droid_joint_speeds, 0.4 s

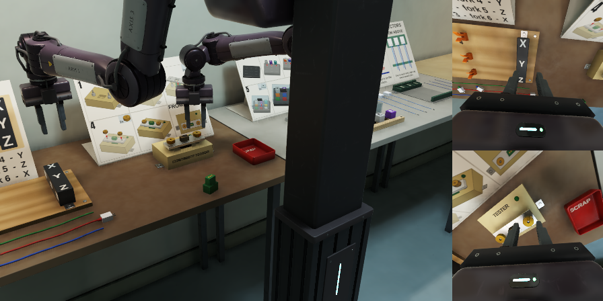R joints 23 1 -27 62 -54 -77 108, 482 -43 111, 0 0 -100, -50 -87 0, 36. L joints 15 4 23 81 -21 -96 -2, 505 367 189, 0 0 -100, 0 -100 0, 36. Torso joints 945. Base. Camera -576 530 602, 75 -49 -44, -55 -84 -1

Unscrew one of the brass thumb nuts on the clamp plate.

[-0.04, -0.01, 0.01, 0.00, 0.17, -0.01, 0.13, 0.68, 0.00, 0.00, 0.00, 0.00, 0.00, 0.00, 0.00, 0.67, 0.000, 0.000, 0.000, 0.000]
